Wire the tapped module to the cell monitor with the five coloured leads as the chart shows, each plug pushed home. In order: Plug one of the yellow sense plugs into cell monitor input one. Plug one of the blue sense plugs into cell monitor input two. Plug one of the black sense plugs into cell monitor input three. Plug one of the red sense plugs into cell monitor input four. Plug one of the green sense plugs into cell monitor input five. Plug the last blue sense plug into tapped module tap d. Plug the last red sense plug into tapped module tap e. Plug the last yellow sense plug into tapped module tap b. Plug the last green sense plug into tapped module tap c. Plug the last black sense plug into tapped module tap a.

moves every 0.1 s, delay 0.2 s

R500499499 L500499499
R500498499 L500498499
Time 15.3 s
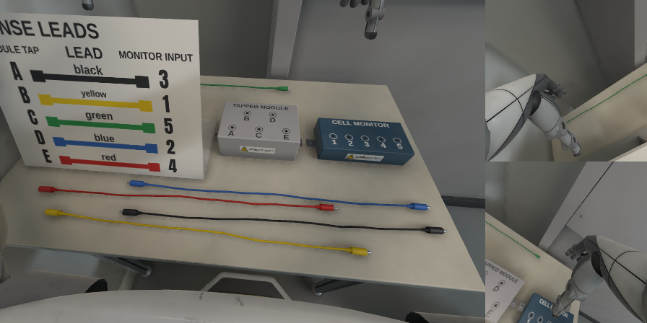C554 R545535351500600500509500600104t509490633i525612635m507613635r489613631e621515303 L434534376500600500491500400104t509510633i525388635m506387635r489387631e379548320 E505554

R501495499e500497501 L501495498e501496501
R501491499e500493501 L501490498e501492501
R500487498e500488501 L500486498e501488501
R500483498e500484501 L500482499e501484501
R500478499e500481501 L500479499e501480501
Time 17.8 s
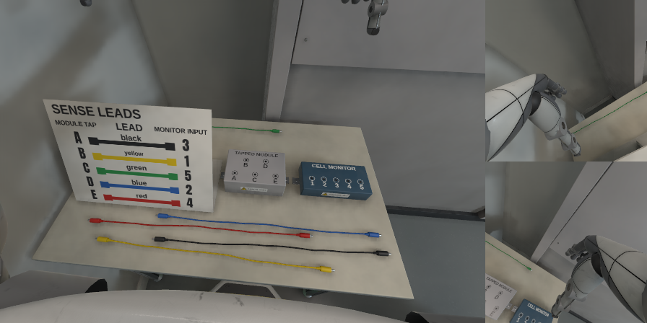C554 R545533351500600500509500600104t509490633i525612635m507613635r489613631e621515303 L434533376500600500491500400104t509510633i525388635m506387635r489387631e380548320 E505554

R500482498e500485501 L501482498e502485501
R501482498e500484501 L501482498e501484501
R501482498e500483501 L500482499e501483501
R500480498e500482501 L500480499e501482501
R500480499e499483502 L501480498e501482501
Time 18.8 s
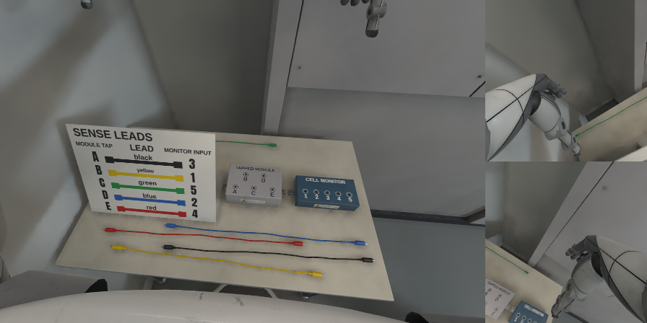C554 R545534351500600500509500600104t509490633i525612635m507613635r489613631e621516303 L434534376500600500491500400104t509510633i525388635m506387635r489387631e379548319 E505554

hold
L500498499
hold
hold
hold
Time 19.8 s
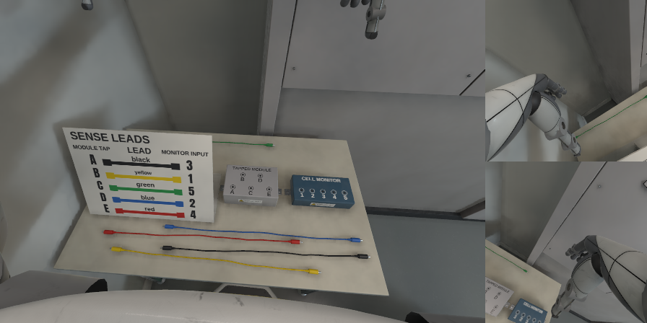C554 R545535351500600499509501600104t509490633i525612635m507613635r489613631e622515302 L434535376500600500491500400104t509510633i525388635m506387635r489387631e380547318 E505554

B465494443
B460493436
B456493429
B454493426
B453493424
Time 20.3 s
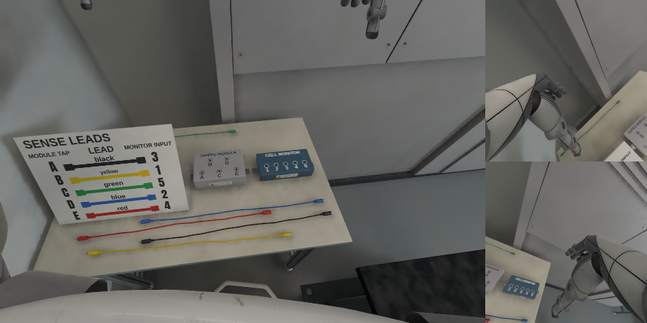C554 R545534351500600500509500600104t509490633i525612635m507613635r489613631e618514308 L434534375500600500491500400104t509510633i525388635m506387635r489387631e376547318 E505554

B453493424
B456493428
B458493432
B462494438
B467494446
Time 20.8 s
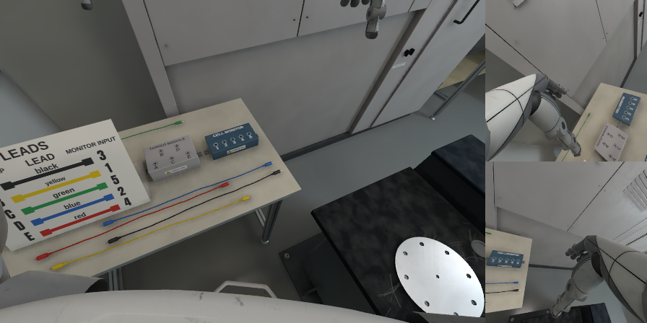C554 R545534351500600500509500600104t509490633i525612635m507613635r489613631e618515309 L434534376500600500491500400104t509510633i525388635m506387635r489387631e376547319 E505554

B473495456
B480496467
B487497479
B494499491
hold
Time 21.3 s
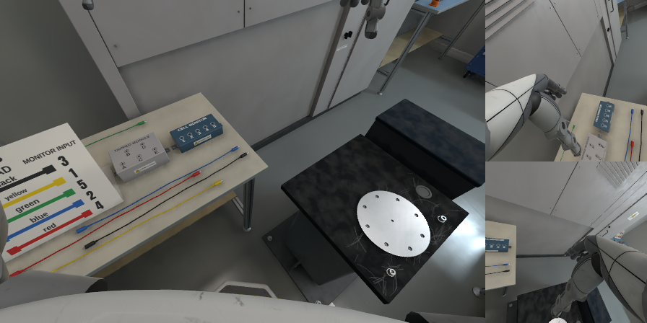C554 R545534352500600500509500600104t509490633i525612635m507613635r489613631e620515306 L434534376500600500491500400104t509510633i525388635m506387635r489387631e378548320 E505554

hold
hold
hold
hold
hold
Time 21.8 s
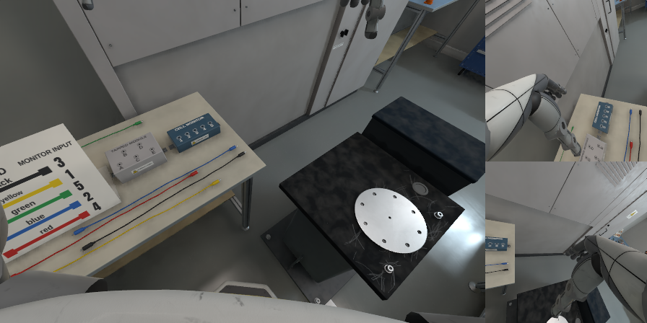C554 R545534351500600500509500600104t509490633i525612635m507613635r489613631e622515302 L434534376500600500491500400104t509510633i525388635m506387635r489387631e380547319 E505554

hold
hold
hold
E501500
E516498
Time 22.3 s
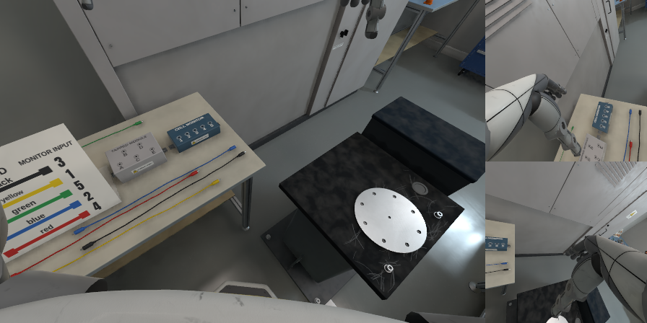C554 R545534351500600500509500600104t509490633i525612635m507613635r489613631e621515303 L434534376500600500491500400104t509510633i525388635m506387635r489387631e379548319 E505554

E545496
E579493
E606490
E617489
E609490
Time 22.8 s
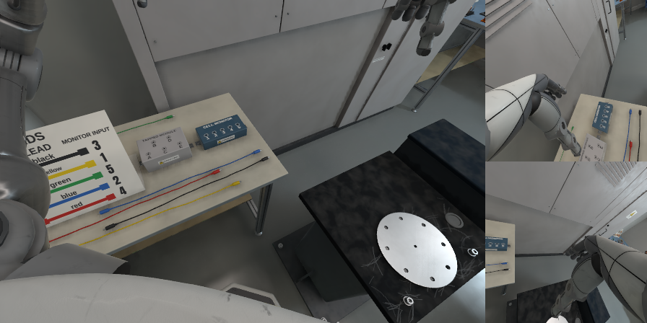C553 R570535338500600500530500595104t509490633i525612635m507613635r489613631e633515275 L466534386500600500470500405104t509510633i525388635m506387635r489387631e401548343 E518553

E584492
hold
hold
hold
hold
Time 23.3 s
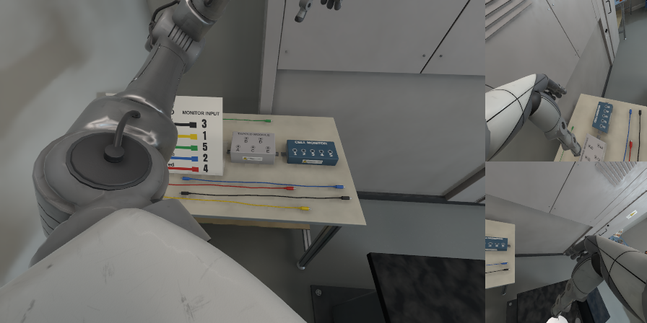C551 R610535293500600500570500571104t509490633i525612635m507613635r489613631e638516208 L541535383500600500430500429104t509510633i525388635m506387635r489387631e462549375 E545551

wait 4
Li498500500m499510500r500504501
Li495500500m498537491r499525499
Li493500500m499558467r499561478
Li494500500m501548451r501561450
Lr502534446
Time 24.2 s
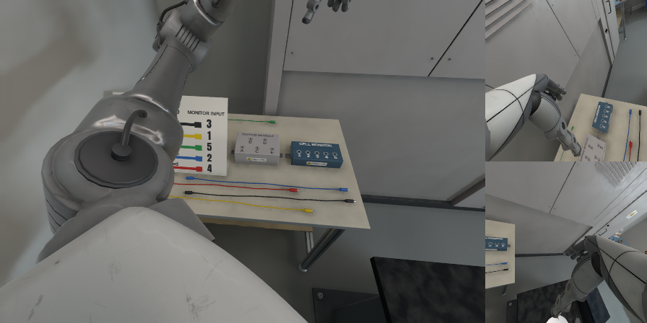C550 R611535291500600500571500570104t509490633i525612635m507613635r489613631e638516206 L543535383500600500429500430098t509510633i522388635m505405634r488397632e464549375 E546551

Lm501506484r502508466
Lm501502493
Lm501501495r500500496
Lm500500496
hold
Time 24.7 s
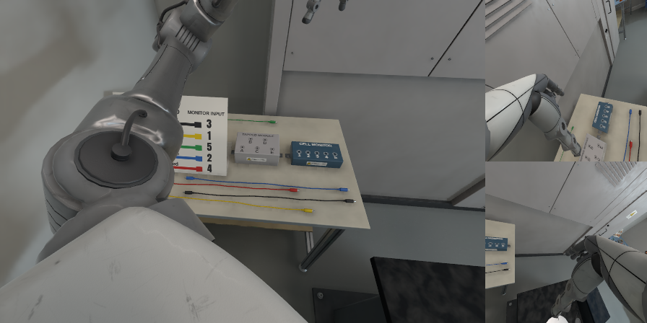C550 R611535291500600500571500570104t509490633i525612635m507613635r489613631e638516206 L543535383500600500429500430073t509510633i517388634m506453584r490457573e464549375 E546551

L500501499
L502507500500499500500
L506518501499497499500
L511531503499494498500e505526498
L514544504499493497500e506535496
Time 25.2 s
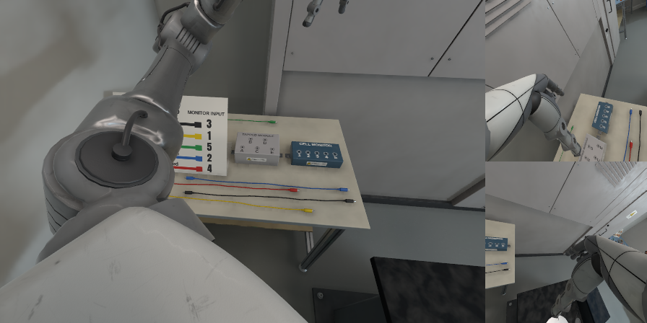C550 R611535291500600500571500570104t509490633i525612635m507613635r489613631e638516206 L544538383500600500430500429073t509510633i517388634m506453580r489456571e464550375 E546551

L516556503498492497500e502543494
L516566500498490496500e501551490
L514573495498489495500e497557486
L511578488498490493500e492562480
L507581481497490492500e489567472
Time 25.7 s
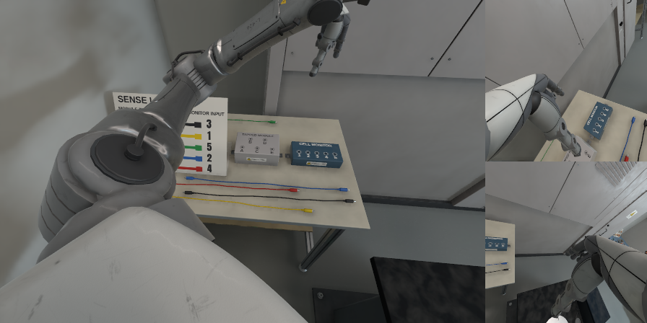C550 R611536291500600500571500570104t509490633i525612635m507613635r489613631e637516205 L552568385507600496442501419073t509510633i517388634m506453580r489456571e465570372 E546551

L502579474497489491500e485566465
L498575467497489490500e481564459
L494570461496490489500e477561454
L490560458495490488500e475555449
L487549457495490488500
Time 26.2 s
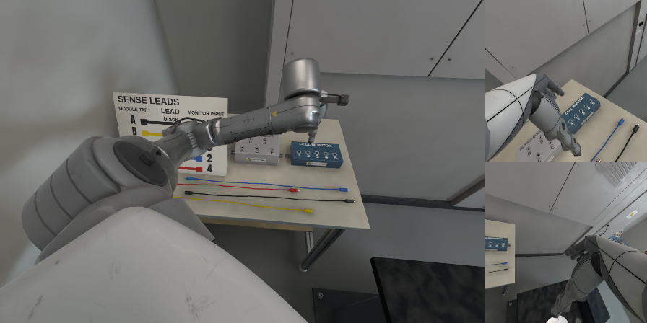C550 R611536291500600500571500570104t509490633i525612635m507613635r489613631e638516205 L555611372525597493460504409073t509510633i517388634m506453580r489456571e457605356 E546551

L485539457496490488500
L485530459496490489500
L486521464496491490500
L487514470496493491500
L488509476497494493500
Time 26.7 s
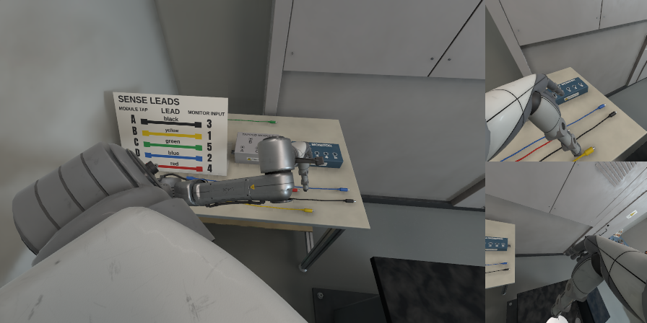C550 R611535292500600500571500570104t509490633i525612635m507613635r489613631e638516206 L549633349547588492479503402073t509510633i517388634m506453580r489456571e443630327 E546551

L491506482498495495500
L494503488498497497500
hold
L499500499500500499500
hold
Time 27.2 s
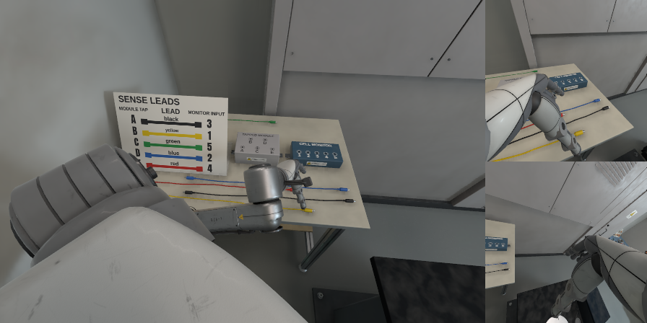C550 R612536292500600500571500570104t509490633i525612635m507613635r489613631e638516206 L545637339557582493488500401073t509510633i517388634m506453580r489456571e435637309 E546551

hold
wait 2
L499499499
L498498499
hold
L499499499
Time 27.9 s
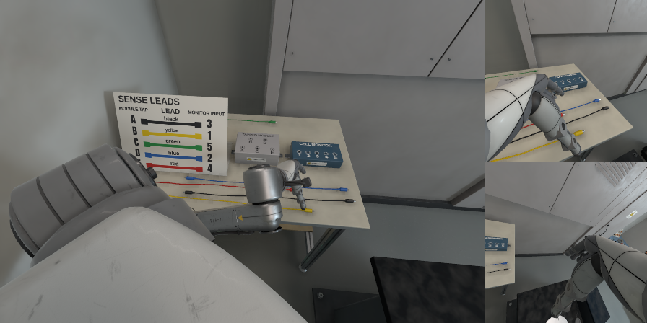C550 R612536292500600500571500570104t509490633i525612635m507613635r489613631e638516206 L545637339557582493488500401073t509510633i517388634m506453580r489456571e435637308 E546551

hold
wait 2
L500504499t501497501i500504501
L500509499t501494501i500509502
L501517499t502491501i500511501e496500496
L503526499t502490500i500511500e495501494
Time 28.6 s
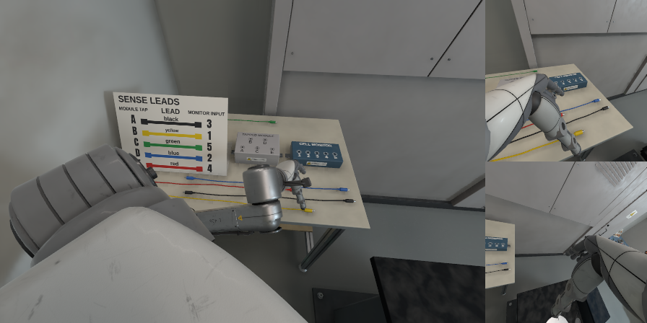C550 R612536292500600500571500570104t509490633i525612635m507613635r489613631e638516206 L545637339557582493488500401072t509510633i517389634m506453580r489456571e434637308 E546551

L505534498500500500500t502491500i500510498e496502490
L506539498t502491498i500510495e498503487
L506537498t502491495i500510492e499503488
L505533498t503490491i500509490e500502490
L503527499t502491490i500509493e501502492
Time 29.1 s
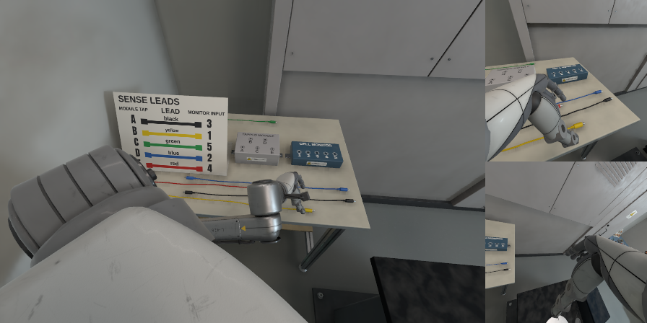C550 R612535292500600500571500570104t509490633i525612635m507613635r489613631e638516206 L547653339557582493488500401047t511494634i517408633m506453580r489456571e432638303 E546551

L501520499t502491493i500509497e502502494
L501512499t502491497i501510500e502502497
L500507499t501492499i500505500
Lt501495500i501504500
L499500500t500496500
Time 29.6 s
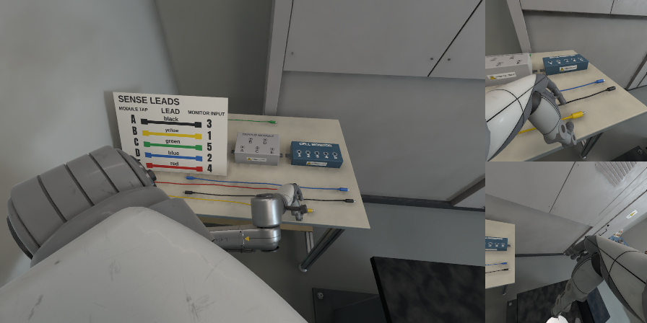C550 R612536292500600500571500570104t509490633i525612635m507613635r489613631e638516206 L549667338557582493488500401023t515478622i517424624m506453580r489456571e432639299 E546551

Lt499502500
Lt500497499i501508497m500500499r500500499
L500499499t500498500i499501500m500499500r500501500
L504501499t500497500i500502500m500499500r500500501
L508504499t501491498i501507497m500500498r500500498
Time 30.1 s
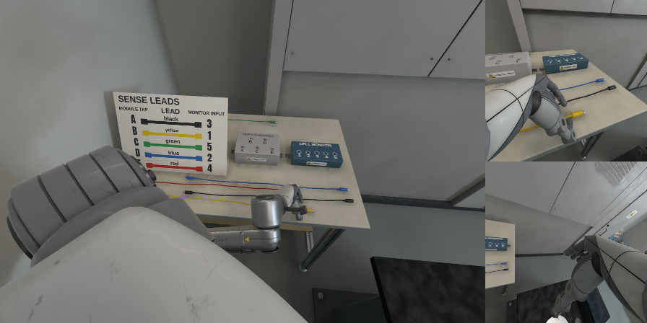C550 R612535292500600500571500570104t509490633i525612635m507613635r489613631e638516206 L549668338557582493488500401016t516474622i518430623m506453580r489456571e432639298 E546551

L510507499t500499500i500498500m500500501r500499500
L511508499t500501501m500500501r500500501
L508509499r500500501
L503509499
L500506499
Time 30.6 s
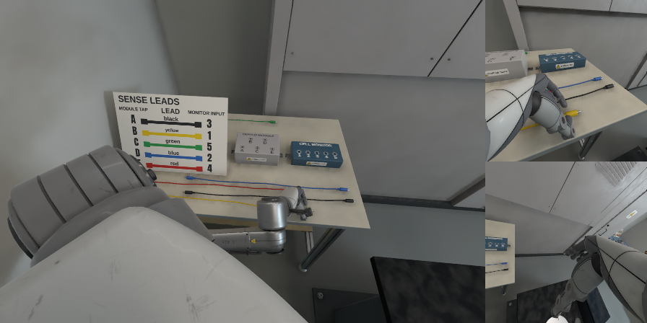C550 R612535292500600500571500570104t509490633i525612635m507613635r489613631e638516206 L554671338557582493488500401011t517469622i518430623m507453580r489456571e436641298 E546551

L499503499
hold
L499500500
hold
hold
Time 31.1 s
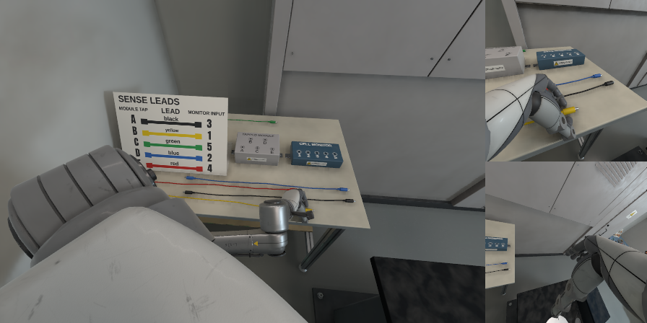C550 R612535292500600500571500570104t509490633i525612635m507613635r489613631e638516206 L555674338557582493488500401013t516470622i518429623m507453580r489456571e437641297 E546551

L499502500
L499503500
L499503500
L499503500
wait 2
L500502501i499500501
L500501501
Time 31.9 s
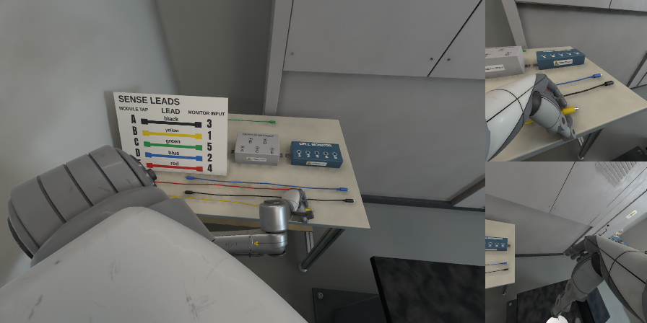C550 R612536292500600500571500570104t509490633i525612635m507613635r489613631e638516207 L555674338557582493488500401013t516470622i518429623m507453580r489456571e437641297 E546551

Lt500500501
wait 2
Lt500497501i500503501
Lt501496500i501505500
Lt501495500i501505500
Lt501495500i501505500
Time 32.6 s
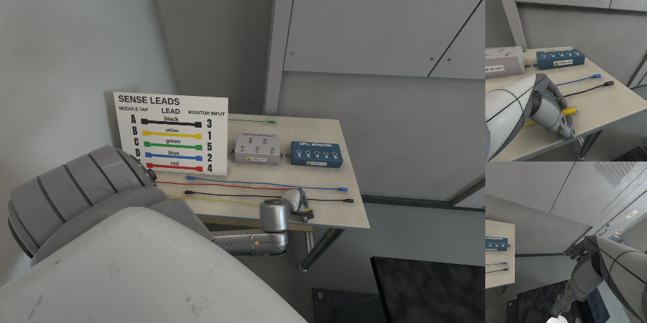C550 R612535292500600500571500570104t509490633i525612635m507613635r489613631e638516207 L555674339557582493488500401011t516469622i518431624m507453580r489456571e438641297 E546551

Li500505500
Lt501496500i500505500
Lt501496500i500502500
Lt501492497i502509496m500500499r500500499
Lt502482493i504518490m500500496r500500497
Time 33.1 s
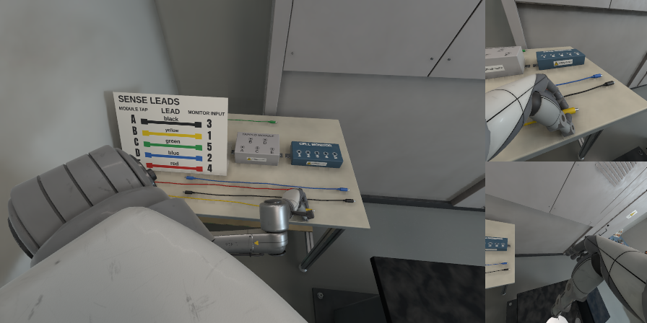C550 R612535292500600500571500570104t509490633i525612635m507613635r489613631e638516206 L555674339557582493488500401002t517463622i519437624m507453580r489456571e438641297 E546551

Lt503475488i505525483r500500497
Lt502475489i505523485m500500497r500500497
Lt502474489i505523485m500500497r500500497
Lt503475488m500500497r500500497
Lt503475488m500500497r500499497
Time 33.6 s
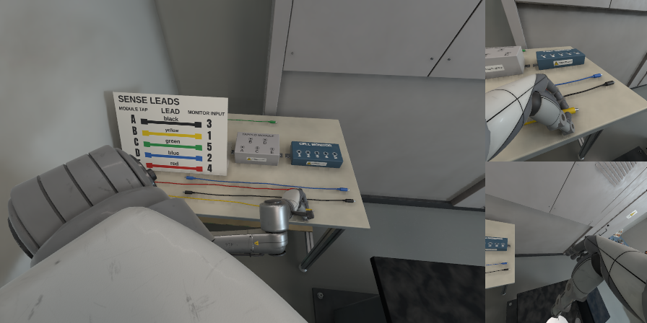C550 R612535292500600500571500570104t509490633i525612635m507613635r489613631e638516206 L555674338557582493488500401000t518461621i519440623m507453576r489456567e438641297 E546551

L500498500t503475488m500500497r500499497
L499494499t503475488m500500497r500499497e501499505
L499489499t502477490i504522487m500500497r500499497e501498506
L500483500501500501500t501482493i503517491m500500497r500499497e504498508
L500476501502501504500t501488495i502512494m500499497
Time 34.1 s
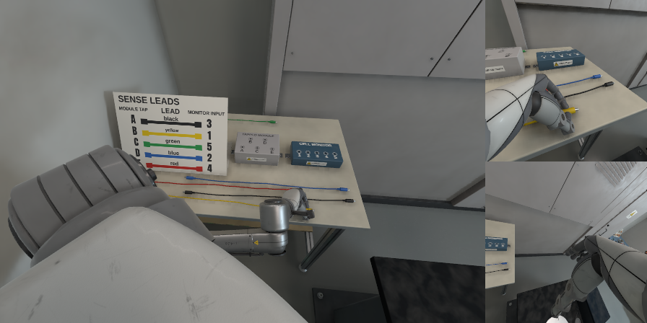C550 R612535292500600500571500570104t509490633i525612635m507613635r489613631e638516206 L555673338557582493488500401000t518461621i520440623m507453570r489455562e437641298 E546551

L500470503504503508500t501489496i502511495r500499499
L501464505506505511500t501487495i502512494m500499499
L501461507508506515500t501484494i502515492e526494536
L501461510510507518500t501482492i502517489e532490541
L501463514510508520500t502479491i504520488m500500501e535487542
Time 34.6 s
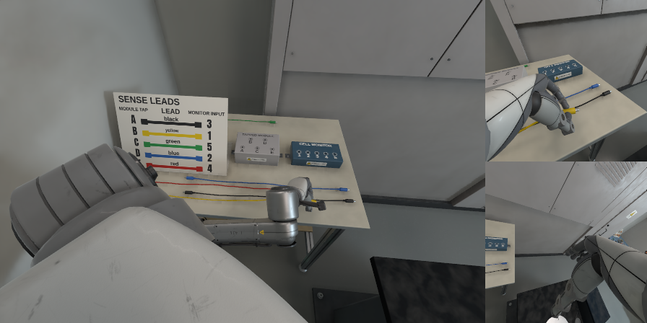C550 R612536292500600500571500570104t509490633i525612635m507613635r489613631e638516206 L555658340545589497482505402000t518461622i520439623m507451567r489454560e442640305 E546551

L501465518510508520500t502477489i504522486e535483542
L501469522510508520500t503474487i504523484e533480541
L501474526510508520500t503474487i505523485e529477540
L501482531511508520500t503474487
L502490534511508520500t503474487
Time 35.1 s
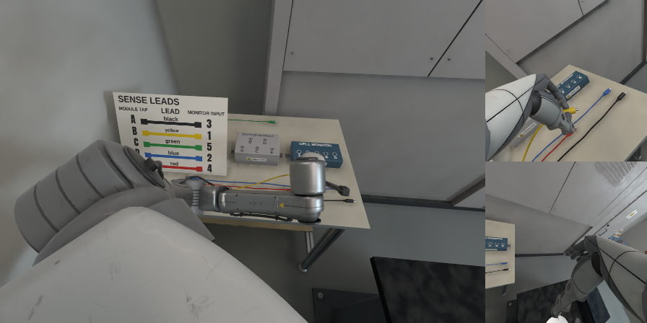C550 R611536292500600500571500570104t509490633i525612635m507613635r489613631e638516206 L554640351511599511465514408000t518461622i519440623m507451568r489454560e458632327 E546551

L503496535510508520500t502479491i504519489m500500499
L503500537510507519500t501485494i503514493r500499500
L503502537510507519500t501482492i503516491
L503503537511508519500t502479491i502519489e511475523
L503504537511508519500t503476489i501521487e510475521
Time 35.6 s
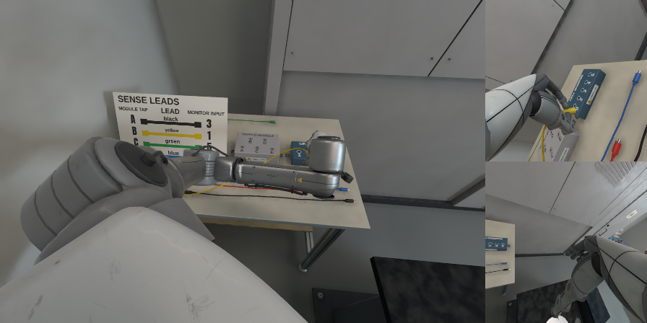C550 R611535292500600500571500570104t509490633i525612635m507613635r489613631e637516206 L555637371477592531446514417000t518461622i522440623m507451567r489453560e468619344 E546551

L503505537510508518500t503474487i503523485m500500501r500501500
L503508534510508518500t503474487
L503513530510508517500t503474487
L502518523509507515500t503474487
L501522515507506513500t503474487
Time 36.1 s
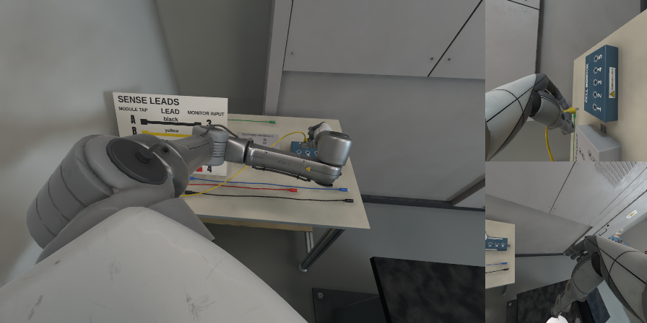C550 R611536291500600500571500570104t509490633i525612635m507613635r489613631e637516206 L556640392452570552431506428000t518461622i519440623m507451568r489454560e474607354 E546551

L500522508505505509500t503474487
L500518503503503504500t503474487
L500513500t503474487
L500508499500501500500t502479490i504519489m500500499
L499504499t502484493i503514493m500499498r500499499
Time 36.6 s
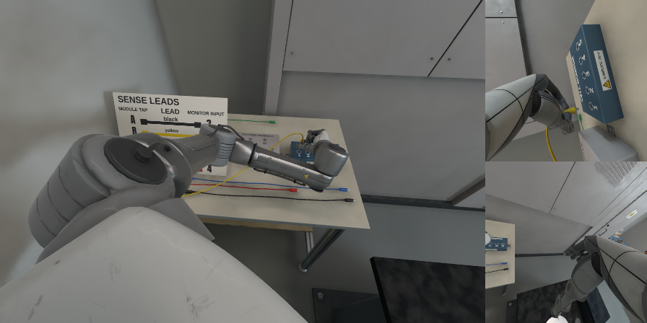C550 R611536291500600500571500570104t509490633i525612635m507613635r489613631e637516206 L556650399445555563425500434000t518461622i519440623m507451568r489454560e478607354 E546551

Lt501488495i502509495m500499499
Lt501488495i500510495
L499499499t501488495r500500501
hold
hold
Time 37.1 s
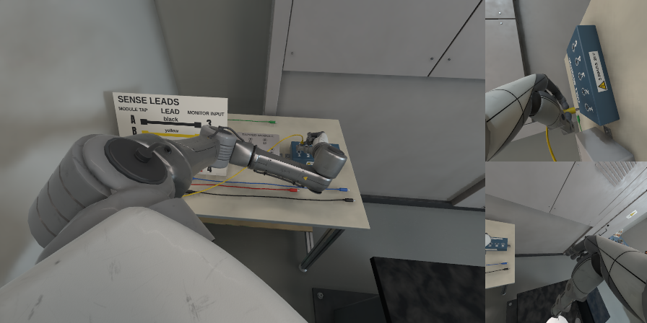C550 R611536291500600500571500570104t509490633i525612635m507613635r489613631e637516206 L556652399445555563424500435000t518461622i519439623m507451566r489453559e478608353 E546551

hold
Lt501488495m500501501
Lt501488495
Lt501488495
Lt501488495
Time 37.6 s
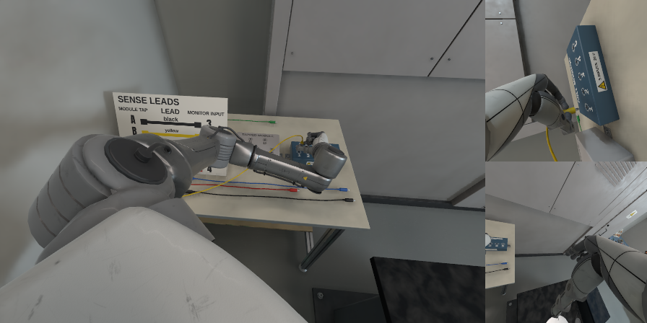C550 R611536291500600500571500570104t509490633i525612635m507613635r489613631e637516206 L556652399445555563424500435000t518461622i519439623m507451567r489453560e478608353 E546551

Lt501488495
Lt501488495
Lt501488495
Lt501488495
Lt501488495
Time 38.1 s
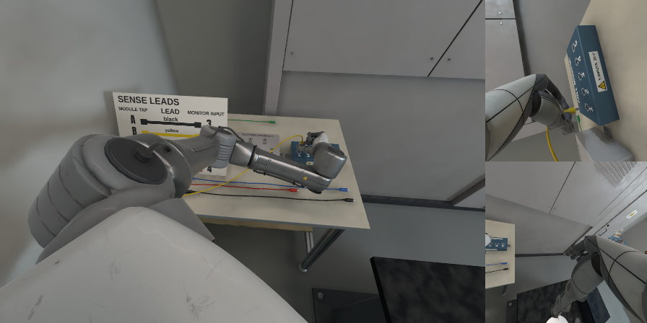C550 R611536291500600500571500570104t509490633i525612635m507613635r489613631e637516206 L556652399445555563424500435000t518461622i519439623m507452567r489453560e478608353 E546551

Lt501488495
L499501499501500500500t501488495
L498504499502500500500t501488495e503499500
L498506499503500500500t501488495
L498507500503500500500t501488495
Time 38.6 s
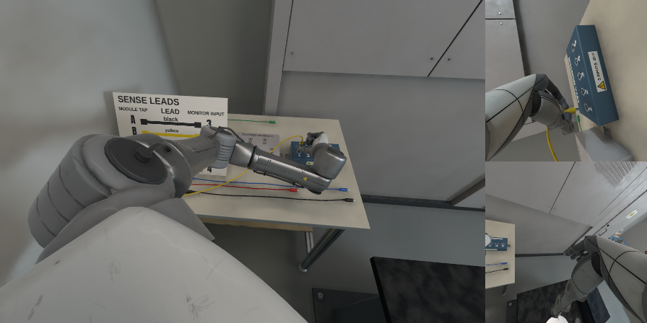C550 R611536291500600500571500570104t509490633i525612635m507613635r489613631e637516206 L556653399445555563424500435000t518461622i519439623m507452567r489453560e478608353 E546551

L498507500502500500500t501488495
L499506499t501488495
L500505499t501488495
L500504499t501488495
L499504499t501488495i502510495
